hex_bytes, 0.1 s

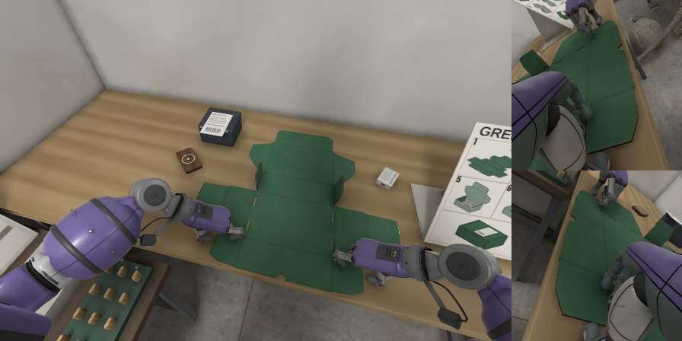R 230 574 179, -9 99 5, -87 -11 49, 30, tips 16 16 107, 16 78 108, 6 44 75, -10 40 66. L -88 574 258, 11 99 0, -99 11 -2, 30, tips 16 -16 107, 16 -78 108, 6 -44 75, -10 -40 66. Base. Camera 573, 0 76 65, 100 0 0

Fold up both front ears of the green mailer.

800800800800800800AD47FD7F47FE800800800800800800800800800800800800800800800AEA80080D7FE800800800800800800800800800800800800
